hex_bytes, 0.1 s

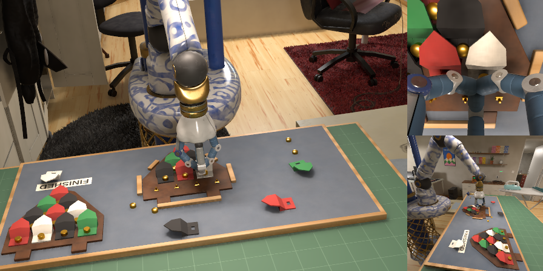R -61 671 1042, 0 100 0, 92 0 -38, 0, tips 0 -4 132, 6 5 132, -6 5 132. Base. Camera 707, -4 49 87, 100 8 0

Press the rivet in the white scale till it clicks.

80A810837800800800FE980080E7F57F37FA7EE800800800800800800
